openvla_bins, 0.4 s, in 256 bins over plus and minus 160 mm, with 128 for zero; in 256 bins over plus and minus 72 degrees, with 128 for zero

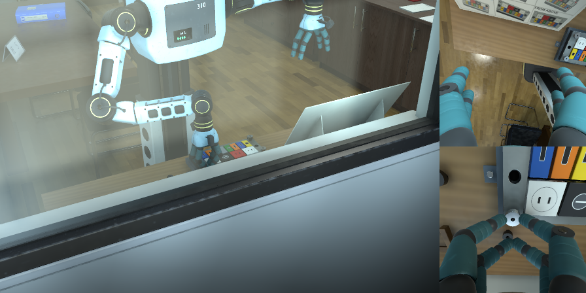R -41 61 1681, 7 89 45, 88 -27 40, 14, tips 18 -15 131, 19 15 131, -19 6 127, -19 -6 127. L 321 -338 1798, 3 86 51, -81 31 -50, 112, tips 19 66 131, 19 -66 131, -19 -66 131, -19 66 131. Base. Camera 966, -3 -86 -51

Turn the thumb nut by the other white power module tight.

127 128 128 128 132 131 1 129 124 130 127 133 131 128 133 131 128 123 131 128 128 128 128 128 128 255 128 128 128 128 128 128 128 128 128 128 128 128 128 128 128
